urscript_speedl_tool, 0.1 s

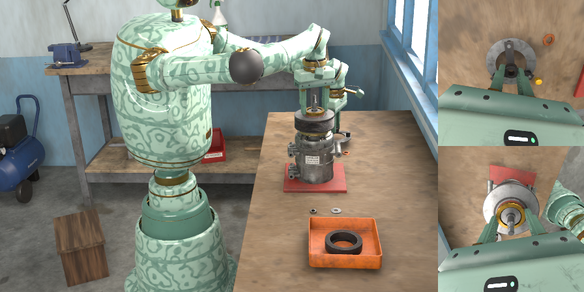R 247 560 1523, -1 100 0, -98 -1 -22, 57. L 364 738 1792, 0 100 0, -55 0 -84, 25. Base. Camera 797, -3 40 92, 100 7 0

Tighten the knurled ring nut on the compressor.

speedl(in_tool([-0.003, -0.005, 0.001, 0.00, -0.01, 2.13]), a=5) # right
rq_move(150) # right
speedl(in_tool([-0.030, -0.032, 0.074, 0.00, 0.00, 0.00]), a=5) # left
rq_move(221) # left
set_base([0.000, 0.000, 0.00])
